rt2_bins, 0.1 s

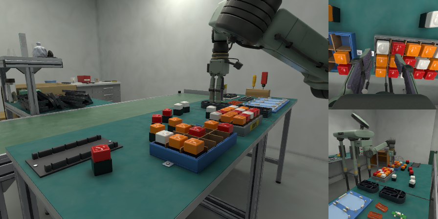R 587 -11 132, -1 -1 -100, 10 -99 1, 52. Base. Camera 246 697 241, 65 -73 -21, -74 -67 0

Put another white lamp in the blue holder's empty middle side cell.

0 139 112 128 127 128 130 144 128 128 128
